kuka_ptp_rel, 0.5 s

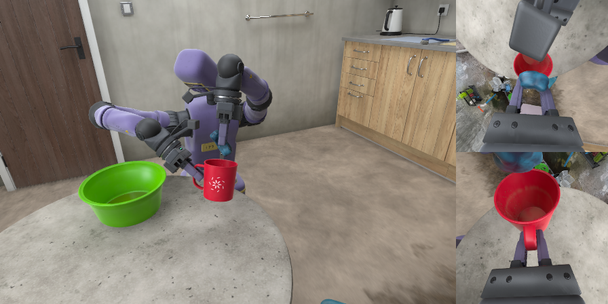R joints -12 119 42 111 129 -38 141, 470 -140 139, 50 59 -64, 86 -43 27, 14. L joints 138 -8 -65 39 91 -105 -61, 476 -71 230, 22 -24 -95, -88 37 -30, 26. Torso joints 50. Camera 1130 -261 525, -86 27 -44, 32 95 -5

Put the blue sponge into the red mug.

R: GRIP(0.5)
L: PTP_REL {A1 -6.98, A2 1.37, A3 -0.28, A4 4.72, A5 -1.09, A6 3.34, A7 1.78}
L: GRIP(24.3)
